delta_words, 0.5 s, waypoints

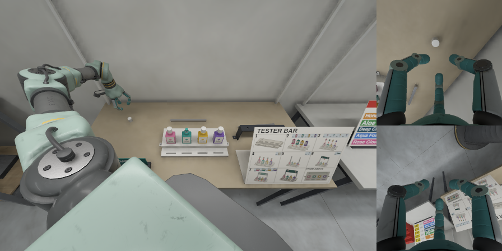R 553 298 -113, 0 100 0, -46 0 89, 44, tips 0 -30 147, 26 15 146, -26 16 147. L -406 546 630, 2 99 12, -81 -6 58, 44, tips 0 30 146, 25 -15 146, -26 -15 146. Base. Head 38 50. Camera 1517, 0 76 64, 100 0 0

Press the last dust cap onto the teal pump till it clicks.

R right 0i500500500m500500500 L left 3 down 88 away 1 tipaway 1 ccw 6t500499500i500500500m500500500 B500500500
